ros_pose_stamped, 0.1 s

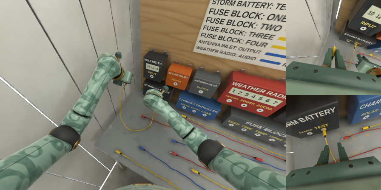R 547 -102 920, 50 -28 -82, -50 -87 -1, 26. L 590 89 1072, 54 -19 -82, -34 -94 0, 11. Base. Head 0 47. Camera 115 1 1477, 68 0 -74, 0 -100 0
right_pose: {position: {x: 0.5467, y: -0.1016, z: 0.9203}, orientation: {x: 0.922, y: -0.246, z: 0.289, w: 0.073}}
right_gripper: {position: 0.0265}
left_pose: {position: {x: 0.5901, y: 0.0889, z: 1.0716}, orientation: {x: 0.940, y: -0.165, z: 0.295, w: 0.051}}
left_gripper: {position: 0.0115}
base: {forward: 0.0000, left: 0.0000, turn_left: 0.000}
head: {pan: 0.000, tilt: 0.826}

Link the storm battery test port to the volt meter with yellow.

right_pose: {position: {x: 0.5174, y: -0.1371, z: 0.9177}, orientation: {x: 0.913, y: -0.277, z: 0.287, w: 0.087}}
left_pose: {position: {x: 0.6086, y: 0.0572, z: 1.0640}, orientation: {x: 0.934, y: -0.190, z: 0.298, w: 0.058}}
left_gripper: {position: 0.0001}
